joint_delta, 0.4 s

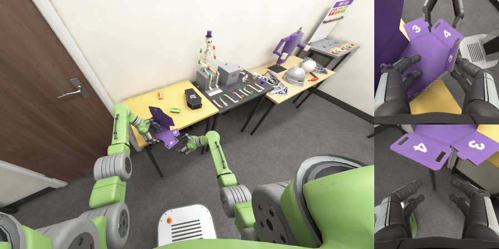R joints 2 -21 54 54 71 -86 38, 516 -36 764, 29 68 -67, 92 -39 0, 55, tips 18 -36 147, 18 35 147, -18 35 147, -18 -35 147. L joints 5 16 53 24 81 -130 33, 565 105 848, -15 -55 -82, -97 24 1, 62, tips 19 39 147, 18 -39 147, -18 -39 147, -18 39 147. Torso joints 676. Base. Camera 105 -12 1517, 61 -10 -78, -16 -99 0

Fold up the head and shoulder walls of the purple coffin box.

R478535491477489517512501t500501500i500500500m500500500r500500500 L500464516514486537535499t500499500i500500500m500496502r500500500 B500500500
